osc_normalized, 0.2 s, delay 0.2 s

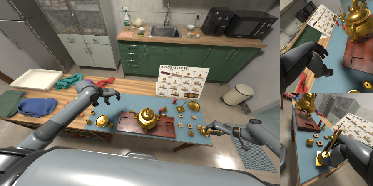R 368 -464 65, -2 30 -95, 68 71 21, 5, tips 14 29 123, 25 58 124, 6 44 65, -13 41 58. L 454 233 215, 0 1 -100, -70 71 1, 52, tips 17 -12 123, 27 -81 125, 6 -81 125, -13 -40 66. Base. Camera 124 8 772, 60 7 -80, 11 -99 0

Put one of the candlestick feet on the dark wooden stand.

[0.001, 0.000, 0.068, 0.000, 0.000, 0.000, 1.00, 0.000, 0.000, 0.000, 0.000, 0.000, 0.000, 0.000, 0.000, 0.000, 0.000, 0.000, 0.000, 0.000, 0.000, 0.000, 0.000, 0.000, 0.000, -0.09, 0.000, 0.000, 0.000, 0.000, 0.000, 0.000, 0.000, 0.000, 0.000, 0.000, 0.000, 0.000, 0.000, 0.000, 0.000]
